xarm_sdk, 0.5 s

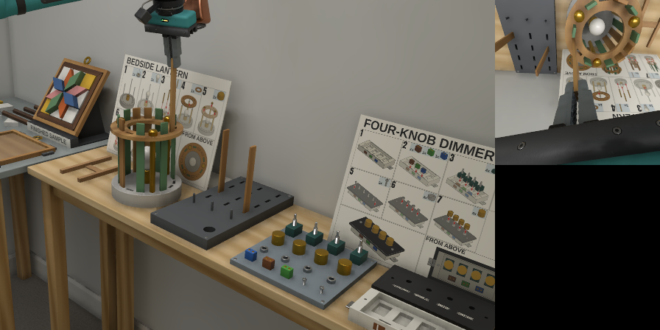R 670 -283 358, 22 3 -98, -13 99 0, 5. Camera -409 -1043 619, 83 42 -36, 47 -88 7
arm.set_servo_cartesian([669.5, -282.5, 357.7, -180.0, 12.7, -172.7])
arm.set_gripper_position(38)

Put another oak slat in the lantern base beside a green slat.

arm.set_servo_cartesian([668.8, -280.7, 294.8, -179.6, 12.6, -172.6])
arm.set_gripper_position(0)
